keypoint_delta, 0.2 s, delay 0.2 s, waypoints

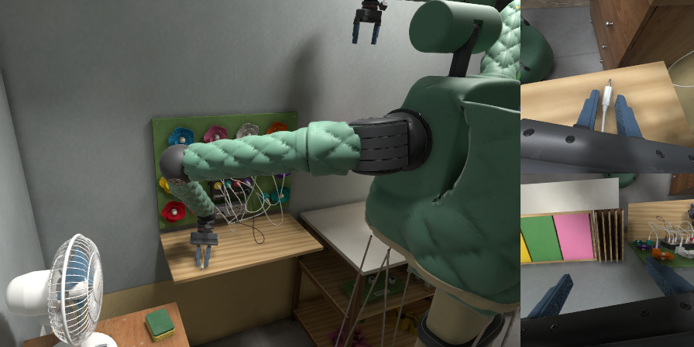R 445 23 1576, 0 100 0, -83 0 -56, 110. L -189 890 1164, 0 79 -62, -100 0 0, 25. Base. Camera 906, 2 38 92, 100 -5 0

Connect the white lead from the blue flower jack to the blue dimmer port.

R500499500 L500500501525501500475501500 B500500500
